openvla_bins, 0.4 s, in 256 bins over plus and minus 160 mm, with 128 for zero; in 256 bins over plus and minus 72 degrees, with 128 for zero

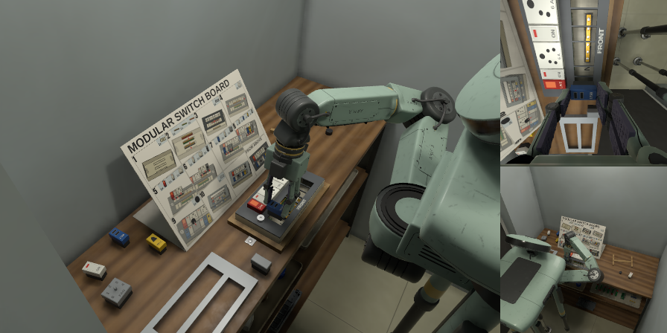R 67 85 870, -11 81 57, 82 40 -41, 44. Base. Camera 1566, 1 -73 -69

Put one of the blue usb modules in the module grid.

128 139 139 128 128 128 70 128 128 128
